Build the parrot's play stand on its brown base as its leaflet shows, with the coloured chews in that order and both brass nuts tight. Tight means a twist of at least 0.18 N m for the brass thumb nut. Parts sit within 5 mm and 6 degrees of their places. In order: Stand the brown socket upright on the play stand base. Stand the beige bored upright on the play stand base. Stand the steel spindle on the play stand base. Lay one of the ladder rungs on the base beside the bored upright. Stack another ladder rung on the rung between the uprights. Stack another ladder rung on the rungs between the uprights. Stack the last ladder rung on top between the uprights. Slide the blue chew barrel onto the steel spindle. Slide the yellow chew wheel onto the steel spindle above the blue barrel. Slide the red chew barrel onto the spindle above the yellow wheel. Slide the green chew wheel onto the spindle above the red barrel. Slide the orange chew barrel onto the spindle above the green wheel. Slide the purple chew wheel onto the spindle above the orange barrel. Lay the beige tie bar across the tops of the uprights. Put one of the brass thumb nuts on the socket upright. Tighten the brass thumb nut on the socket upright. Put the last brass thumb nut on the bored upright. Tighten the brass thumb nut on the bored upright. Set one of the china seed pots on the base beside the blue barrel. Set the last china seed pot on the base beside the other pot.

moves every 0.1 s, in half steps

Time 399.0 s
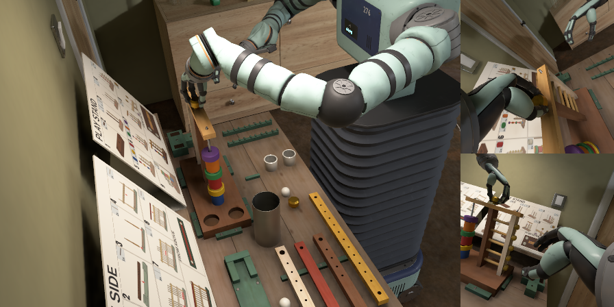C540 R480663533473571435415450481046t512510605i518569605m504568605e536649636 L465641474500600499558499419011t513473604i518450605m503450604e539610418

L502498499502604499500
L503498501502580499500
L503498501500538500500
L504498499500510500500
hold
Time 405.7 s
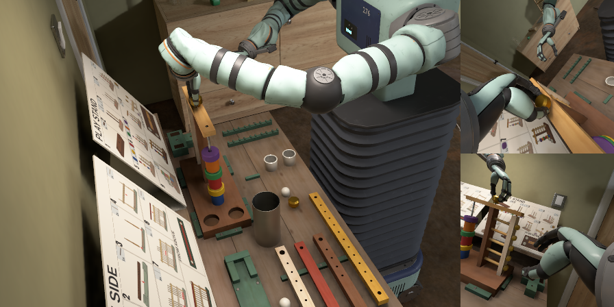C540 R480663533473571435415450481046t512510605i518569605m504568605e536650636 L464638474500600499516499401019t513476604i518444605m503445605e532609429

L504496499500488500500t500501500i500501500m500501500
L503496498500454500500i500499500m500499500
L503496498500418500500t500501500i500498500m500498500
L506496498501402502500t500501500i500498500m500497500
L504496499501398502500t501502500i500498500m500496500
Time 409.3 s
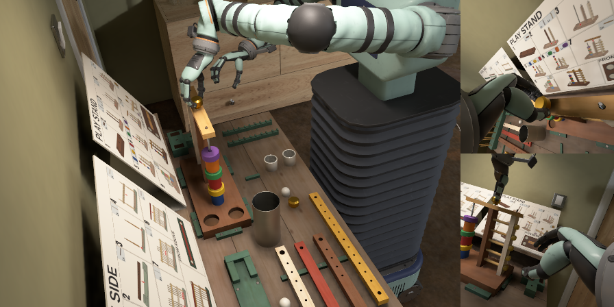C540 R480663533473571434415450481046t512510605i518569605m504568605e536649636 L464639475501600500564499577022t513478604i517445605m503443605e530583441

L505496497501602502500t501484495i500510497m500504498
L505494497501602502500t500485496i500511497m500506498
L503494498501602502500
L503494498502602499500i499511497
L503496498502602499500
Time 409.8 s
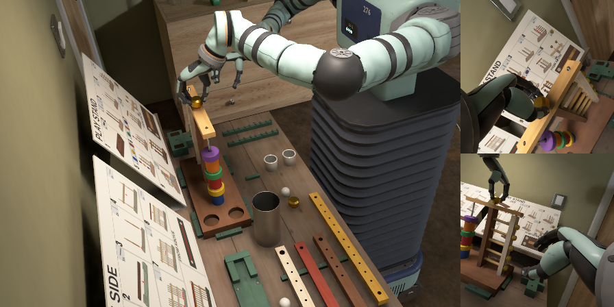C540 R480663533473571434415450481046t512510605i518569605m504568605e536649636 L465638475502600499600498491018t514476604i518447605m503444604e538597420

L501496497503602501500
L501496497503602501500t500487496m501506498
L501494497503600501500i500508498m501507498
L502494499503600501500
L503494501503602501500t499490497
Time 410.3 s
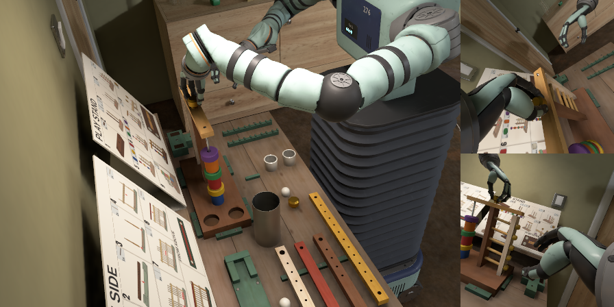C540 R480663533473571435415450481046t512510605i518569605m504568605e536649636 L464639474500600498558499419012t514472603i518450605m504446605e538608419

L501494502503596501500t499491497i499506498
L502494503503560501500t499493498i499504498m500503499
Lt498495499i500502499
Lt498498500i500501500m500502500
Lt498500500i500500501m500503499
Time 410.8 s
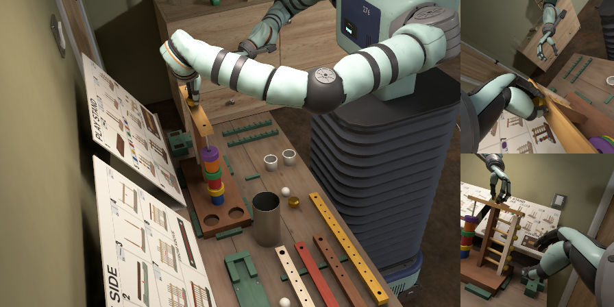C540 R480663533473571434415450481046t512510605i518569605m504568605e536649636 L464638474499600500516500401014t513473604i518449605m503445605e533609428

Lt498500500m500501500
Lt498501500i500500499
L502496499i500500499
L502494499t499500500i500499500
hold
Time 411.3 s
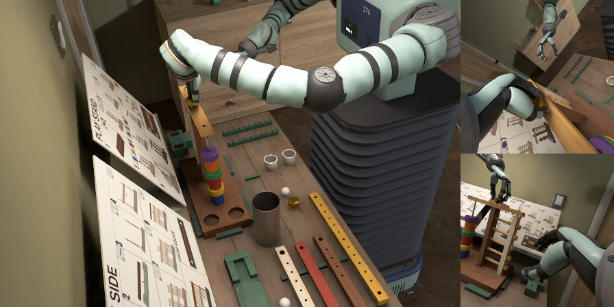C540 R480663533473571435415450481046t512510605i518569605m504568605e536649636 L464638474500600500517500401016t512475604i518448605m503445605e533609428

Lt500498499m501503498
Li500503500m501503499
Lt500498500
Lt500499500i500501500m500501500
L504496499500498500500t499500500i500499500m499500500
L504496499500474500500t500501500i500497500m499499500
L503496498497434499500t500502500i500497500m500498500
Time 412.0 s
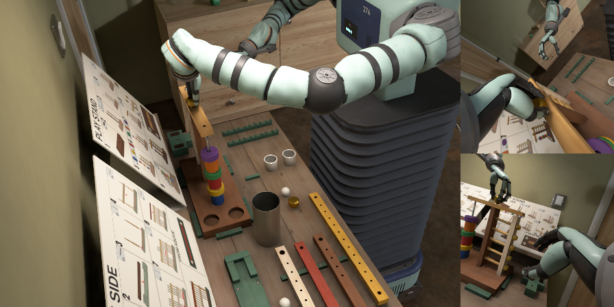C540 R480663533473571434415450481046t512510605i518569605m504568605e536649636 L464638474500600500520500402017t513476604i518449606m503445606e534609426

L503496498498408501500t500502500i500496500m500497500
L504494499501400502500t500502500i500497500m500497500
L506496501501398502500t500505500i500492500m500495499e521468471
L504496502501398502500t500505500m500495499
L501496502501398502500m500498499
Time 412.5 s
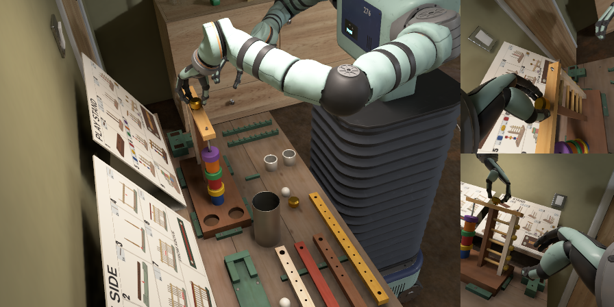C540 R480663533473571435415450481046t512510605i518569605m504568605e536650636 L465638474501600499592499461030t512482604i518440606m503438605e540601417

L501496502501398502500t500501500
L503496501500398500500m500501500
L503496501500398500500
L501496502500398500500
L501496502499398498500
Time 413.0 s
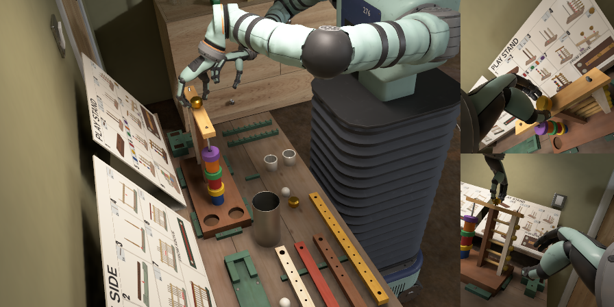C540 R480663533473571435415450481046t512510605i518569605m504568605e536650636 L464638475501600501584499554032t512483604i518438606m503438605e533588430

L503496501497398499500
L503496501497398499500
L503494501497420499500
L506494501499462498500
hold
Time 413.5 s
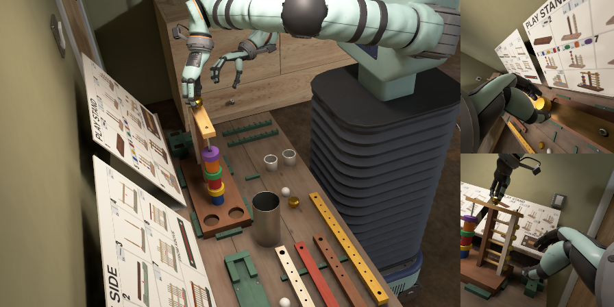C540 R480663533473571434415450481046t512510605i518569605m504568605e536650636 L464638475500600500526500597032t512483604i518438606m503438605e528580451

L505498497500500500500
hold
hold
hold
L503496501
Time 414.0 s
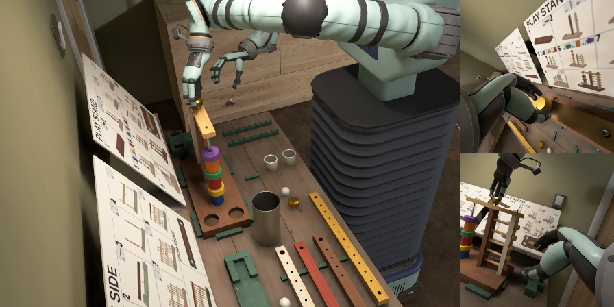C540 R480663533473571434415450481046t512510605i518569605m504568605e536650636 L464638475501600500526500597032t512483604i518438606m503438605e528580451

Lt500497500i500504500m500502500
L504498499501502502500t500495500i500506500m500505500
L503500501501504502500i500506500
L503500501500504500500t500499500i500501500m500505500
L503498501500512500500i500502499m501500500
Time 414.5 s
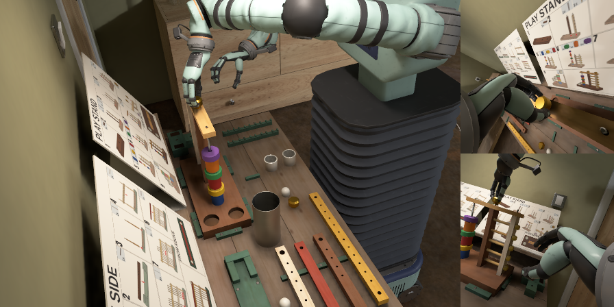C540 R480663533473571435415450481046t512510605i518569605m504568605e536650636 L464638475500600500527500596025t512480605i518442606m503442605e528580451

L504498499500548500500t501493499i500506499m500501500
L505498497502586499500t501487497i500510498m500502499
L504496495502604499500t501483495i499511497m500504498
L504494495501606502500t501486496m500505498
L504494495501606502500t501486496i499511497m500506498
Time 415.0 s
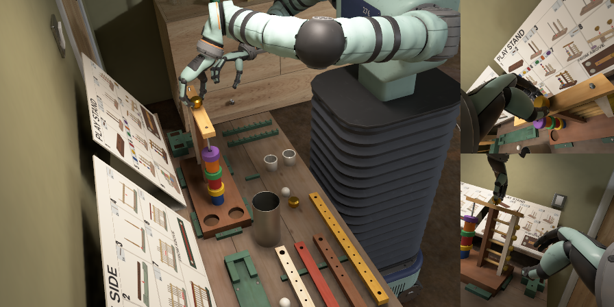C540 R480663533473571434415450481046t512510605i518569605m504568605e536650636 L464639475501600500580499560019t513476604i518445605m503443605e533588430

L503494498501608502500
L503496498503608501500t500487496
L502496496503608501500t500486496
L501496497503608501500
L501496497501608502500
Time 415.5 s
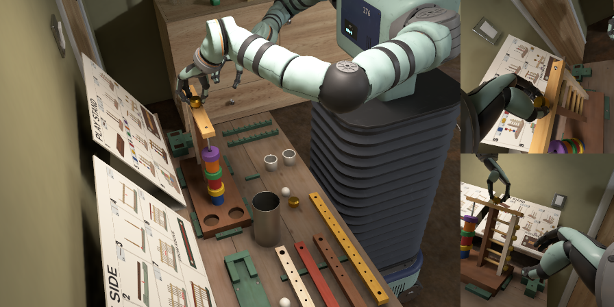C540 R480663533473571434415450481046t512510605i518569605m504568605e536650636 L465639475501600499593498464018t514476604i517446605m503445604e540603417

L501496497503606501500
L502494499503600501500
L502494503503564501500
Lt499487496
L506494501500504500500t498490497i500508497m501503499
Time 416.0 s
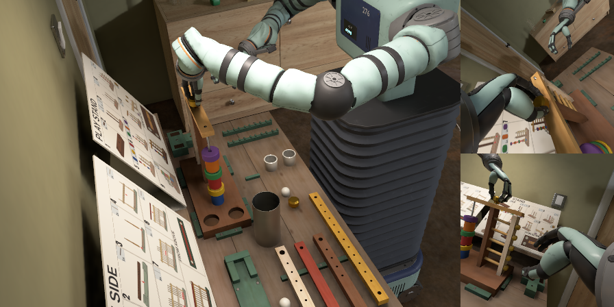C540 R480663533473571435415450481046t512510605i518569605m504568605e536650636 L464639475500600500540500408017t513475604i517447605m503445604e536609422

Lt498492498i500506498
L503496498
L502496499t500495499i500504499m500502500
L502496499500496500500t500499500i500501500m500501500
L503496501500478500500t501500500i500499500m500499500
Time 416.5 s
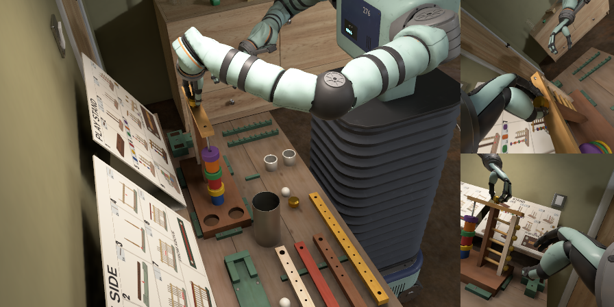C540 R480663533473571435415450481046t512510605i518569605m504568605e536650636 L464638474500600500541500409018t512476604i518446605m503444605e536609422

L503496501500440500500t500501500i500498500m500498500
L504496499500406500500t500501500i500498500
L506494498500394500500t500502500i500497500m500498500
L506494501500394500500t501504500i500496500m500497499e503454501
L504496502501394502500t501503499i500497500m500497499
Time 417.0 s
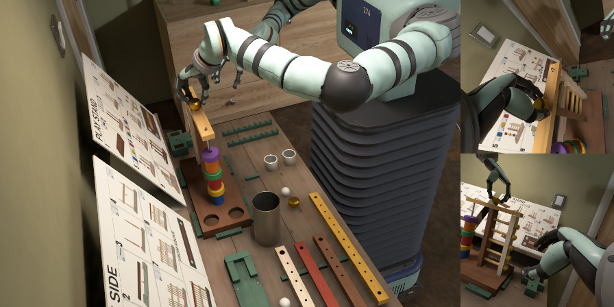C540 R480663533473571435415450481046t512510605i518569605m504568605e536649636 L465638474501600499590498457025t512479604i518443605m504440605e540600417

L501498502501392502500
L501498502500390500500m500501500
L500496500500390500500i500499500m500501500
L500496500497392499500t500501501i500498500
L503496501497392499500m500499501
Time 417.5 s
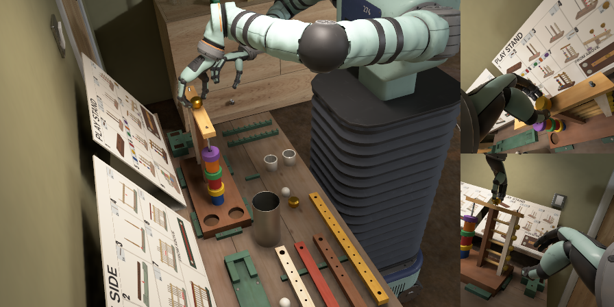C540 R480663533473571435415450481046t512510605i518569605m504568605e536649636 L464639475500600501578499563030t513482604i518440605m503439604e532586433

L504496502497392499500
L503494501497408499500
L504494499499450498500
L504496499
hold
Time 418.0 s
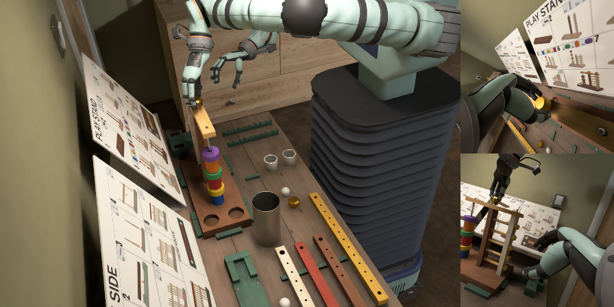C540 R480663533473571434415450481046t512510605i518569605m504568605e536649636 L464638475500600501525499597032t512483604i518439605m503438605e528580451

hold
hold
hold
hold
hold
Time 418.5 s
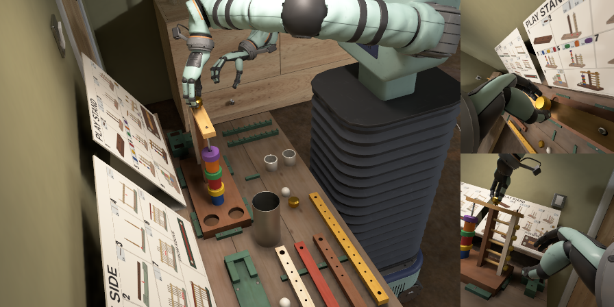C540 R480663533473571434415450481046t512510605i518569605m504568605e536649636 L464638475501600500526499597032t512482604i518439605m503438605e528580451

hold
hold
L505498497
L505500497
hold
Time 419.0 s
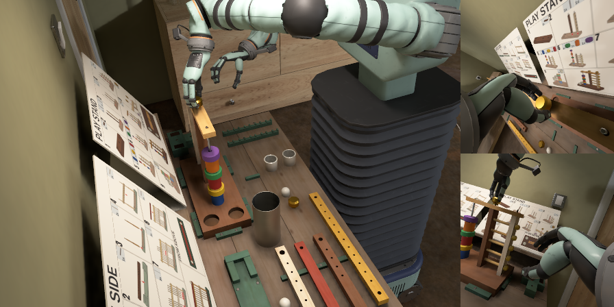C540 R480663533473571434415450481046t512510605i518569605m504568605e536649636 L464639475501600501526499597032t512482604i518439605m503438605e528580451

hold
L503496498498502501500t500498500i500502500m500502500
Lt500495500i500505500m500505500
L503498498501504502500m500505500
L503498498501512502500t500496500i500505500m500505500
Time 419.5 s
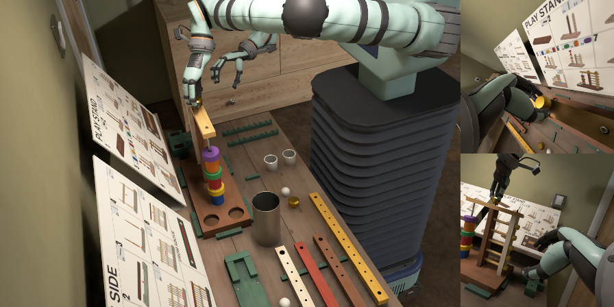C540 R480663533473571434415450481046t512510605i518569605m504568605e536649636 L464639475500600500529500596024t513479604i518442605m504443605e528580450

L503496498500546500500i499502499m500500499
L503496498500580500500t501491498i499505499m500501499
L505496497500596500500t501485495i499509497m500503498
L504496495501602502500
L502496496503602501500t500486496i500511497m500506498
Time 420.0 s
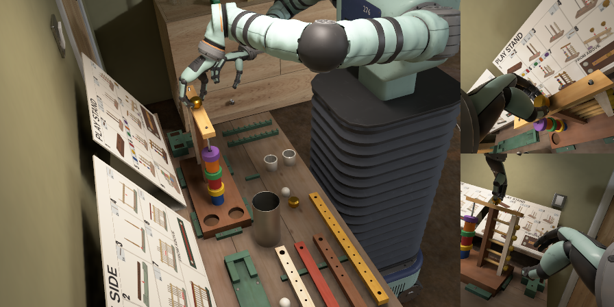C540 R480663533473571434415450481046t512510605i518569605m504568605e536649636 L464639475500600500589500547018t514475603i517444605m503444604e533587431

L503496498502602499500t500488497
L503494498501602502500
L503494498501602502500m501505499
L501496497503600501500
L501496497503600501500
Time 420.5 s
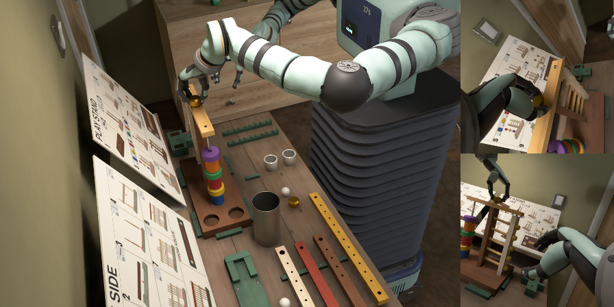C540 R480663533473571435415450481046t512510605i518569605m504568605e536649636 L464639474501600499589499455014t514473603i518446605m504446604e541601416

L501496497503602501500t499489497i499509498m500505499
L502496499502602499500
L503496501502602499500
L501494502502594499500
L502494503503560501500t499491497
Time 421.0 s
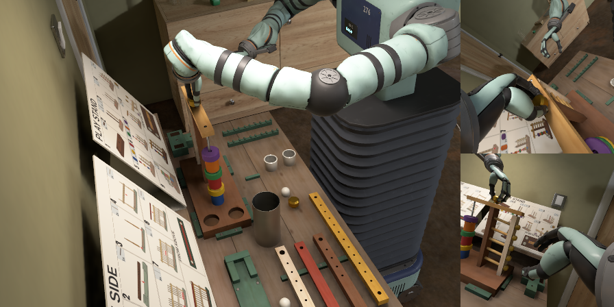C540 R480663533473571435415450481046t512510605i518569605m504568605e536649636 L464639474500600500520500402014t513473604i517447605m503447605e534609426

Lt499492498i500507498
Lt499495499i500505499m500503499
Lt498498499i500503499m500502499
Li500502499m500501499
Lt499498499
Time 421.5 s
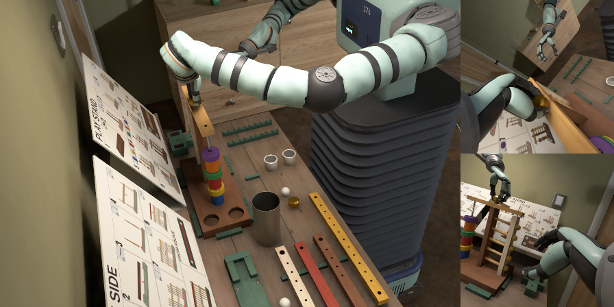C540 R480663533473571435415450481046t512510605i518569605m504568605e536649636 L464639474500600501516501401015t512475604i518447605m503447605e533609428

Lt499496499
L501494502t500493498i500505499m501503499
Lt500492498i500506499
L504494499t500492498
Lm500504499
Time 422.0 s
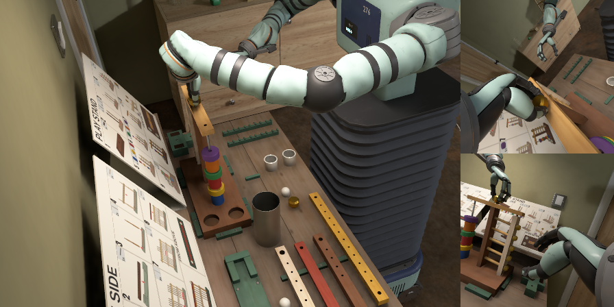C540 R480663533473571435415450481046t512510605i518569605m504568605e536649636 L464639474500600501516500401014t512474603i518447605m504447605e533608428

hold
Lt500494499i499504499m500503499
Lt500498500i500502500m500501500
L504494499500494500500t500500499i500499500m500499500
L503494498499462498500t500501500m500498500
L503496498499424498500t500501500i500498500m500498500
L506496498498404501500t500502500i500498500m500498500
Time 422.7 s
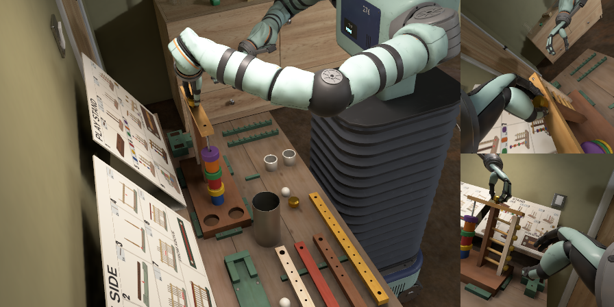C540 R480663533473571434415450481046t512510605i518569605m504568605e536649636 L464639474501600499544499410019t512476604i518445605m503444605e536608422

L507496500499398503500t500504500i500495500m500496500
L504496502501398502500t501506500i500494500m500495499
L502496503501400502500t501507500m500495499
L502496503501398502500m500497500
L501496502501398502500t500501501m500499501
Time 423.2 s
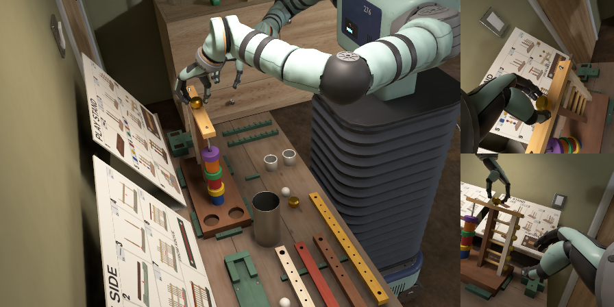C540 R480663533473571435415450481046t512510605i518569605m504568605e536649636 L464638475501600500599500485033t513484604i518439606m503438605e540596418

L503496501500398500500
L503496501500398500500i499500500m500501500
L503496501497398499500t500499500
L503496501497398499500
L503496501497398499500
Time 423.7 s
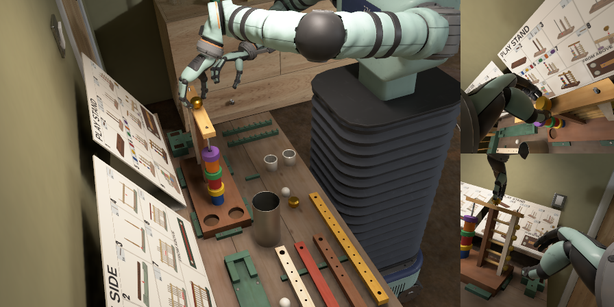C540 R480663533473571435415450481046t512510605i518569605m504568605e536649636 L464638475500600501569499573032t513483605i517439606m503438605e531583437

L503496501497400499500
L503496501497432499500
L503494501499474498500
hold
L506498498500500500500
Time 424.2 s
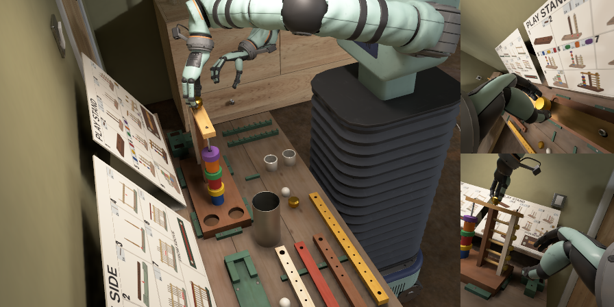C540 R480663533473571435415450481046t512510605i518569605m504568605e536649636 L464638475500600500526500597032t513483605i517439606m503438605e528579452

hold
hold
hold
hold
hold
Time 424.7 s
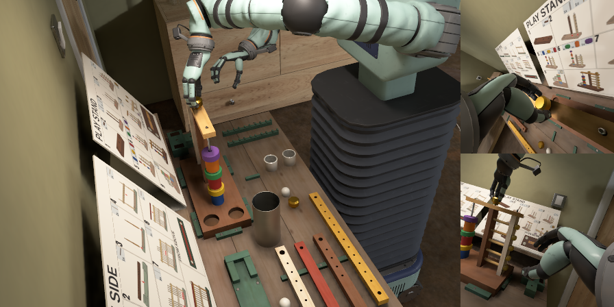C540 R480663533473571434415450481046t512510605i518569605m504568605e536649636 L464638475500600500526500597032t513483605i517439606m503438605e528579452

hold
hold
L504498495
hold
L503498498
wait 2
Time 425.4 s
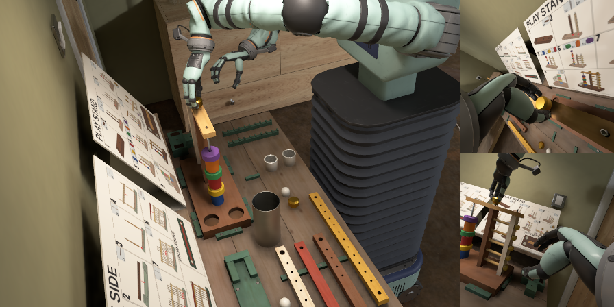C540 R480663533473571434415450481046t512510605i518569605m504568605e536649636 L464639475500600500526500597032t513483605i517439606m503438605e528579452

L504498499500502500500t500495500i500505500m500505500
L503498501502504499500i500506500
L502496499502504499500t500495500i500506500m500505500
L503496498500510500500t500499500i500502500m500501500
L503496498500544500500t500494498i500504498m500501499
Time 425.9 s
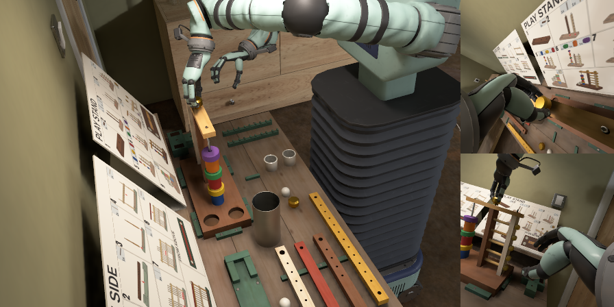C540 R480663533473571434415450481046t512510605i518569605m504568605e536649636 L464639475500600500530500595024t513480605i517443606m503443605e528579450

L505496497500582500500t501488497i500507498m500502499
L505496497501598502500t501484495i500510497m500504498
L505496497503602501500m500505498
L504496495503602501500t500486496i500511497m500506498
L502496496501602502500
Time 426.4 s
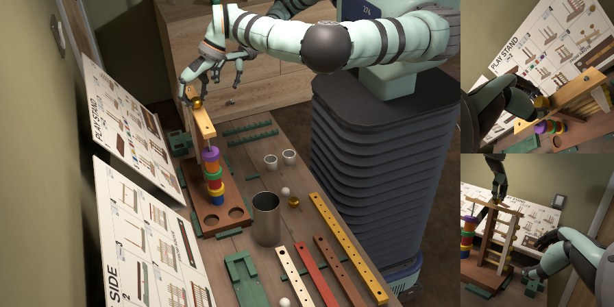C540 R480663533473571434415450481046t512510605i518569605m504568605e536649636 L465639475501600500589499546019t514476604i518444605m503443605e535589427

L503496498501602502500
L503494498501602502500i499507498m501506498
L502494496503600501500
L501494497502600499500t499490497m501507498
L501496497503602501500
